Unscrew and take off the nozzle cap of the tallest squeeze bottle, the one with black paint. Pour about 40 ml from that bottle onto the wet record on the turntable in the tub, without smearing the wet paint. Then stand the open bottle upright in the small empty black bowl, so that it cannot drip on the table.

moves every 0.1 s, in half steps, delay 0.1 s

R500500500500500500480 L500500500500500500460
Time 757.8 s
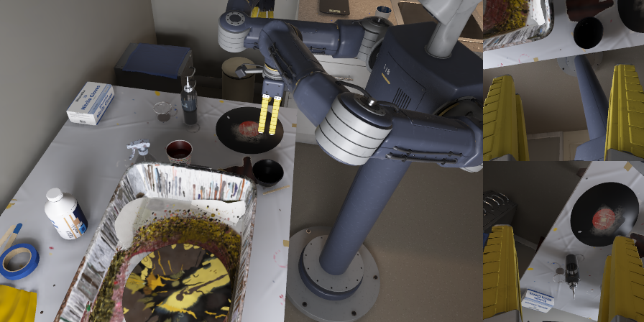C549 R532688594500600500529500404110e504647514 L531673445500600500519500598110e556605363

R498504498502498500500 L500500498500500500460
R493510493506492499500 L498498498500498500460
R483520484514484500500 L495496495500498500460
R472532476522474501500 L493496491500498500460
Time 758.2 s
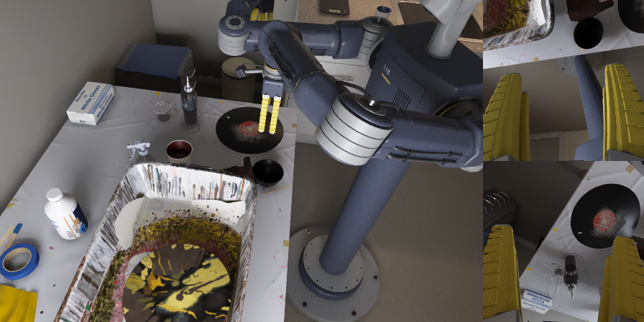C549 R531690593500600503533503406109e504649513 L531673445500600500518500598090e556605363

R463544467531464501500 L488494486500498500470
R456554462538458500500 L485492484500496500500
R451558459543454502500 L483488480500496500500
R449560457543452502500 L480486477500496500500
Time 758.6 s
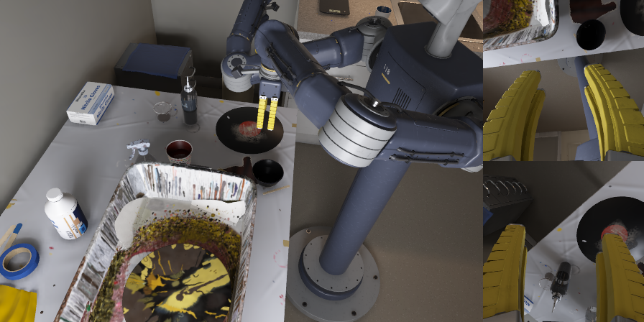C549 R522699586496596527557524421090e508671495 L529671442500600500516500599054e557605361

R451558457543452502500 L476484473
R453556459543452502500 L473484470500498500500
R457552458541452502500 L471482466500496500500
R459548458541450502500 L471480466
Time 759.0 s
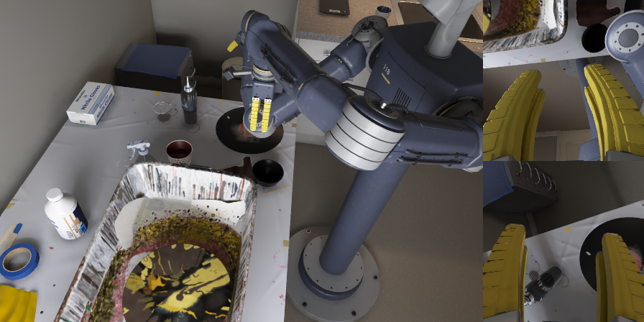C549 R512711577482584551579544457090e529707478 L523668436500600500514500599054e559603358

R464540461539454502500 L471480468498496500500
R469534466537458502500 L473484472
R471528470533462503500e631608553 L475484471500498502500
R473526470533462501500e640610596 L475484471500498502500
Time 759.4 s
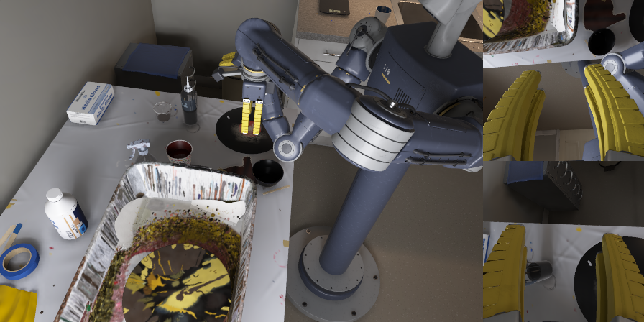C549 R505720569463568564586550497090e557735476 L517664430501600500512500599054e561601356

R475526469535460501500e637592602 L475484471500496500500
R475528467537456502500e635570591 L473482470
R474524465539452502500e631554587 L471482466500498500500
R474522465543450502500e624540596 L471480466498496502500
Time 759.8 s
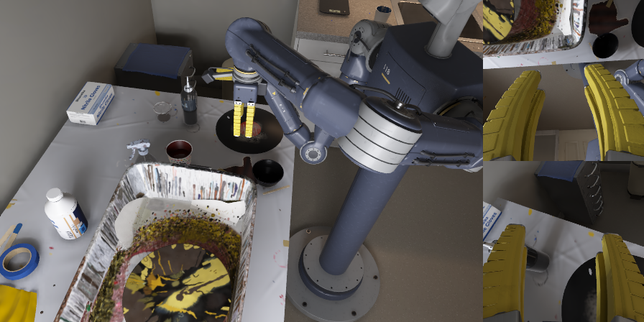C549 R500726562444551565582546535090e585754493 L512660423500600500510500599054e563600354

R474522463543450502500 L469482468
R476522461543450504500 L471482468500496500500
R476520463543450504500 L475484471500496500500
R472524464543448502500 L480486477
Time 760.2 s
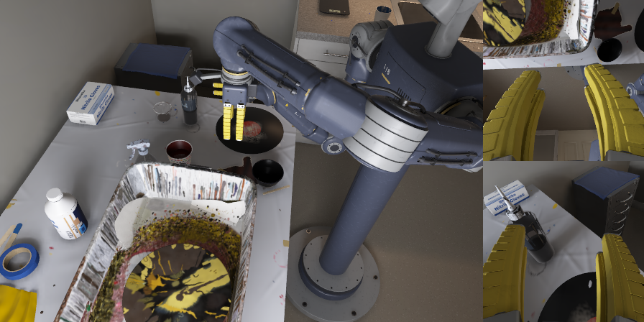C549 R495731553422532554562529573090e609760512 L505657416500600500507500600054e564598353

R466528465543448502500 L483488480500498500500
R458536474537456502500 L483492482500496500500
R449540485529466502500 L488494486498496500500
R453536495518478501500 L491494491498496500500
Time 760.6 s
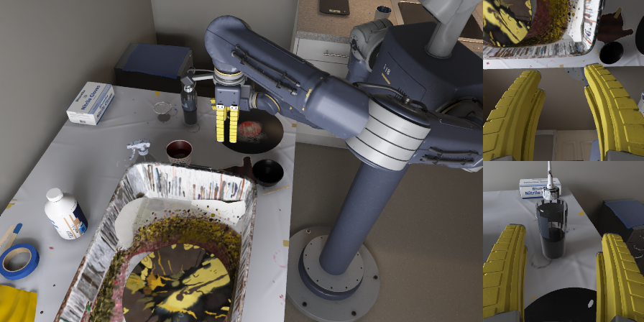C549 R488738546408520533535506594090e622758537 L502654412500600500505500600054e565598353

R464522503509488503500 L493496495
R479508507
R491502505 L500500498
hold
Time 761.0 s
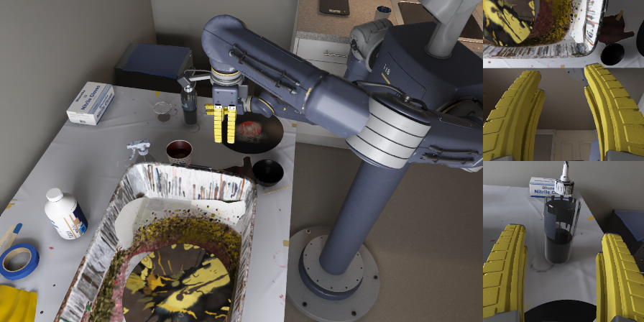C549 R482743546405517527527501596090e620756545 L501654411500600500504500600054e565597354

hold
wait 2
R492500501
R484502504e485502494
R473506508
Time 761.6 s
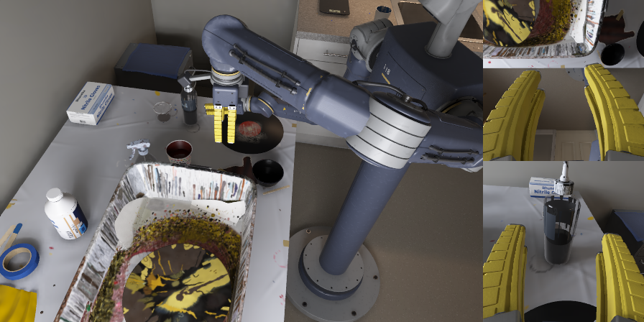C549 R480743547405517527527500596090e618756545 L501654411500600500504500600054e565597354

R461508510
R447510512
R437514514
R435514514
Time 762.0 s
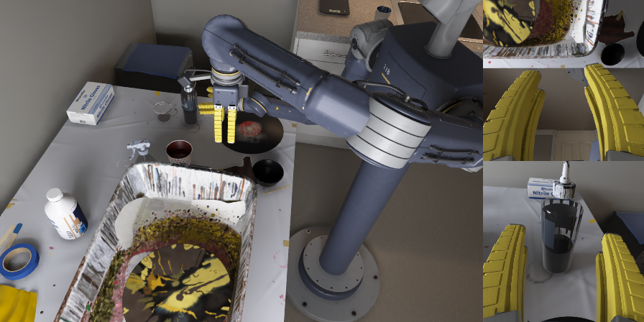C549 R473745549405517527527500596090e612756546 L501654411500600500504500600054e565597354

R436514516
R444512515
R453510511
R469506507
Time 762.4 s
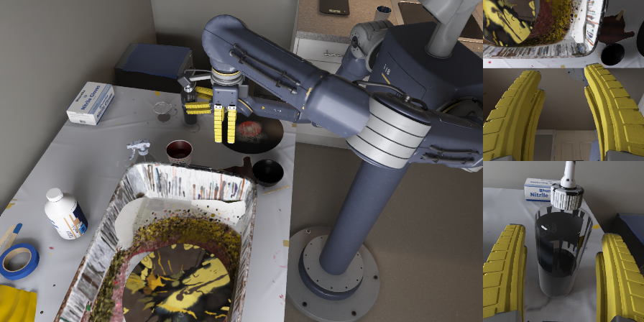C549 R460747552405517527528500596090e600755546 L501654411500600500504500600054e565597354

R481504505
hold
R498500500
hold
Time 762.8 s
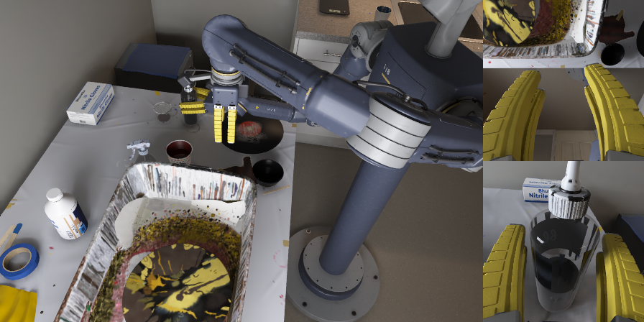C549 R455749553405517527527500596090e595754547 L501654411500600500504500600054e565597354

R500500500500500500465
hold
hold
hold
hold
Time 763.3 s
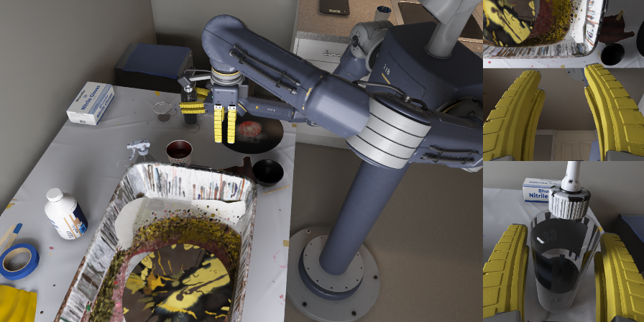C549 R455749553405517527527500596075e595754547 L501654411500600500504500600054e565597354

hold
hold
hold
R500500500
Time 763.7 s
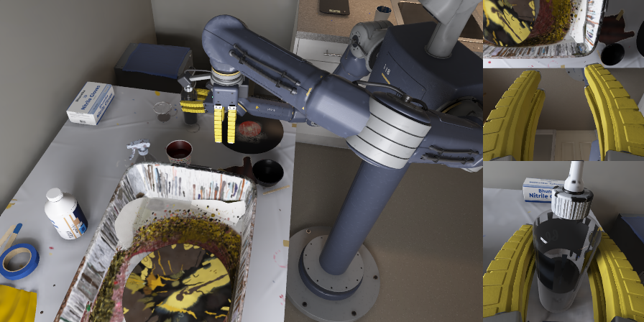C549 R455748553405517527527500596061e595754547 L501654411500600500504500600054e565597354

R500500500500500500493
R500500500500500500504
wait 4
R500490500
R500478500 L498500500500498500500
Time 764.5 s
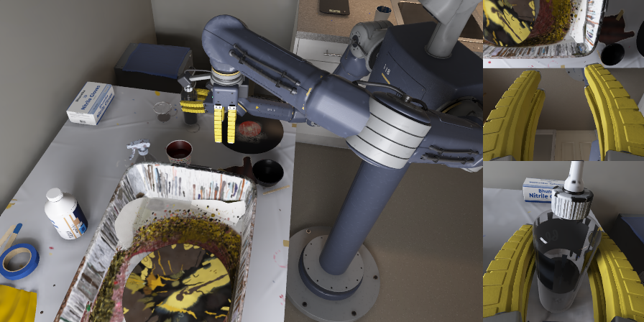C549 R455748553405517527527500596061e595754546 L501654411500600500504500600054e565597354

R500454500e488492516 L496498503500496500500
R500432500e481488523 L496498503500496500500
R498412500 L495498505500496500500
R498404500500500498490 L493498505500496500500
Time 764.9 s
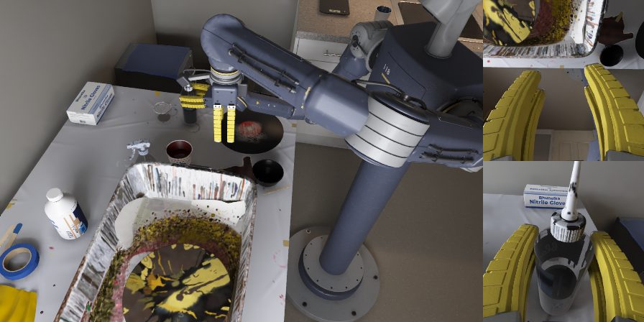C549 R455740553405517527528500596064e593753550 L500653411500600500502500600054e564597354

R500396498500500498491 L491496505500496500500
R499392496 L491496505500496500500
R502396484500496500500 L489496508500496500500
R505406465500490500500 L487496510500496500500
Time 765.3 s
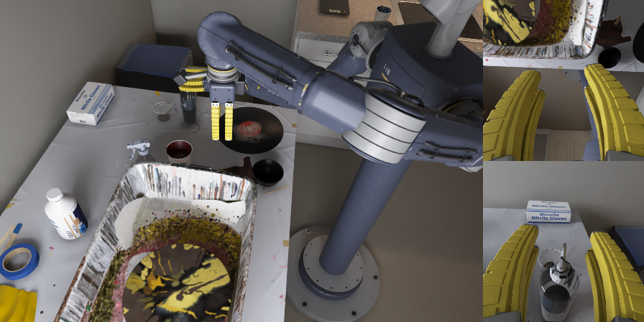C549 R455715552405518527527500596064e582745560 L498653413500600500498500600054e563597357

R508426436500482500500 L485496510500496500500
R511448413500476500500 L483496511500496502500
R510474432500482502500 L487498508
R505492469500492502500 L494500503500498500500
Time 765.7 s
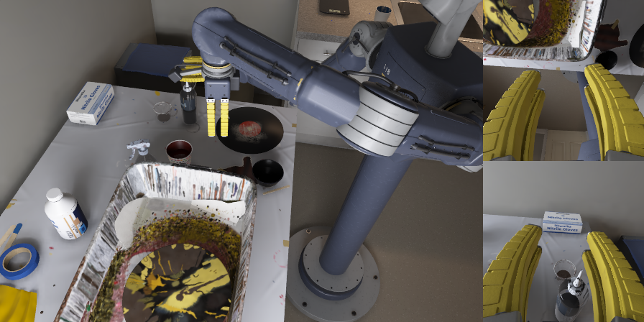C549 R456702540403518516517500599056e576742563 L495652415500600500496500600054e562597360

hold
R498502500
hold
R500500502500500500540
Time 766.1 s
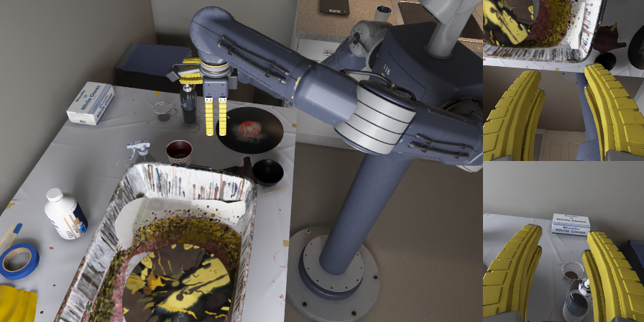C549 R457701537402517513513500599056e575742563 L495652415500600500495500600054e561597361

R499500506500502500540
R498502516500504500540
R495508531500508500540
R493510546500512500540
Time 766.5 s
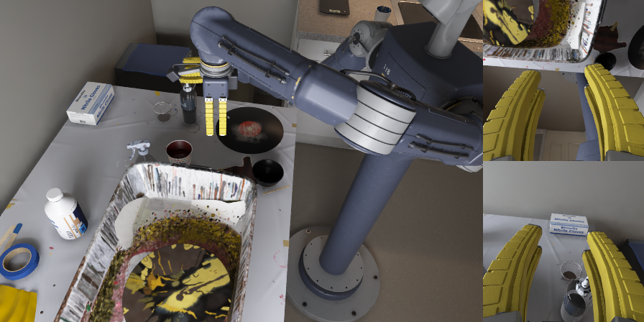C549 R457701539403517515515500599060e576742563 L495652415500600500495500600054e561597361

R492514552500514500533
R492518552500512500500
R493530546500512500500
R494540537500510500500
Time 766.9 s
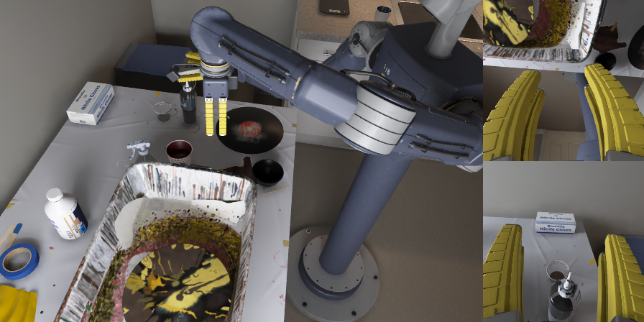C549 R455705550404517524524500597098e577742563 L495652415500600500495500600054e561597361

R497556521
R500566510
R500574502500502500500
R500576500
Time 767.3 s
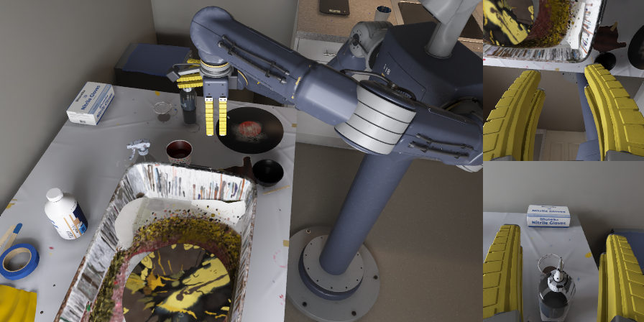C549 R454719554405517527527500596099e585747559 L495652415500600500495500600054e561597361

R500576498
R500574500
R500576500
R500574500
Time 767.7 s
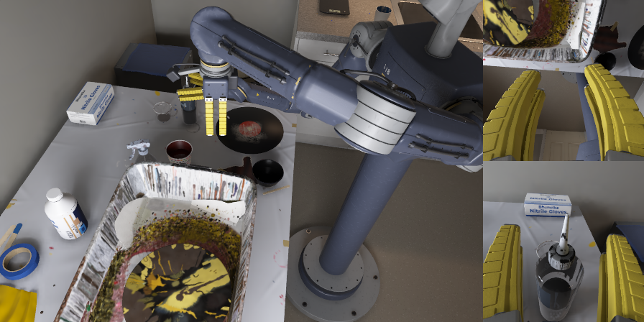C549 R454733554405517527528500596099e589750555 L495652415500600500495500600054e561597361

R502566500
R502556500
R500540500e511510476
R500524500e505506483
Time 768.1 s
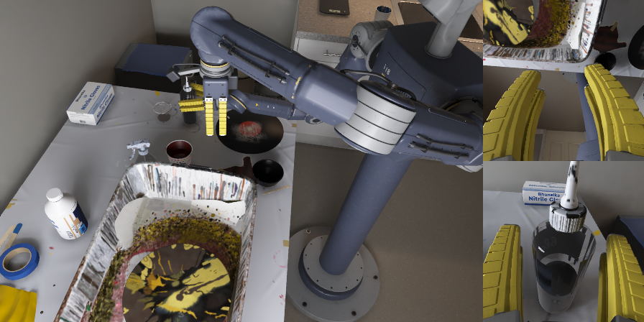C549 R454746554405517527528500596099e594753549 L495652415500600500495500600054e561597361

R500510498e503502491
R500504500e500500498
hold
R500500500500500500460
R500500500500500500460
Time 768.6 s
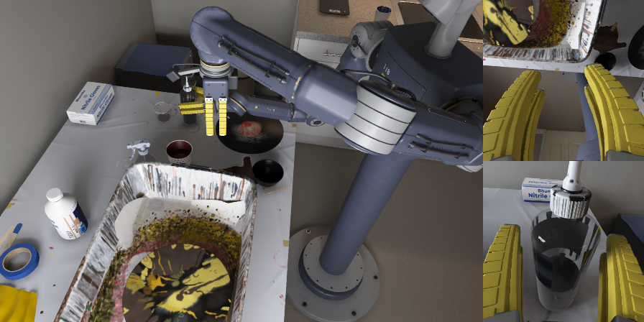C549 R454748554405517527528500596099e595754547 L495652415500600500495500600054e561597361

R500500500500500500460
hold
hold
R500500500500500500460
hold
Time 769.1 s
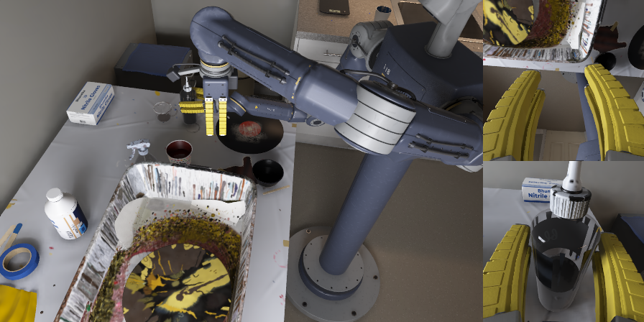C549 R454748554405517527528500596074e595754547 L495652415500600500495500600054e561597361

hold
R500500500
hold
hold
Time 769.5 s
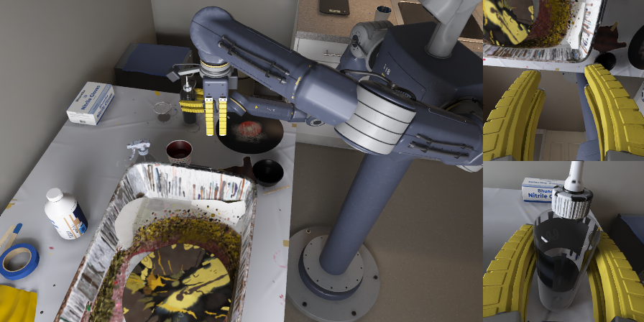C549 R454748554405517527528500596060e595754547 L495652415500600500495500600054e561597361

R500500500500500500491
hold
hold
hold
hold
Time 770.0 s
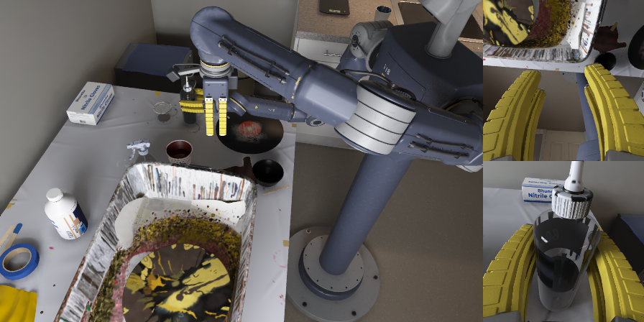C549 R454748553405517528528500596060e595754547 L495652415500600500495500600054e561597361

R500490500
R500476500 L498500500500498500500
R500454500 L498498502
R500432500 L496498503500498500500
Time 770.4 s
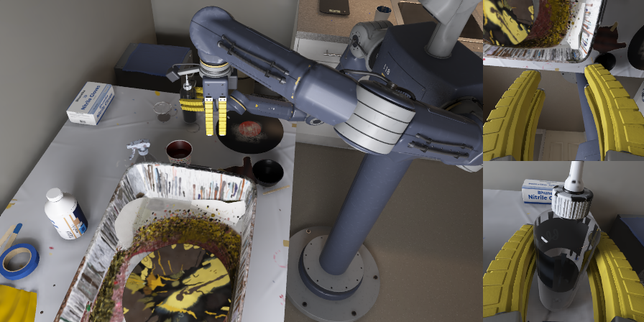C549 R454745554405518528528500596060e594753548 L494652415500600500494500600054e561597361

R498410500 L496498503500496500500
R498398500 L494498503
R500392500e459474537 L492498503500496500500
R499390496500498500500e454472533 L493498505
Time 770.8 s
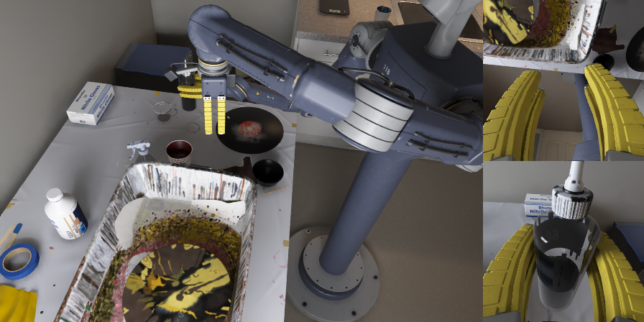C549 R454727554406518528528500596060e589750556 L493651416500600500492500600054e561597362

R502396484500494500500e452470532 L493498505500496500500
R505400465500490502500e454470529 L491496505
R509422438500484502500e463476520 L487498508500496502500
R511448413500478502500 L487500508500496502500
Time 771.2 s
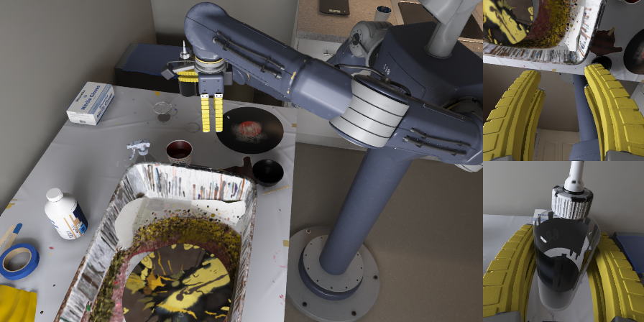C549 R455704546404518521521500598060e577742563 L491651417500600500489500599054e559597365

R515472399500472502500 L485500510500496500500
R516488392500470502500 L485500508
R518496392500470502500 L485504510500498500500
R518498390500470500500 L483506511500496500500
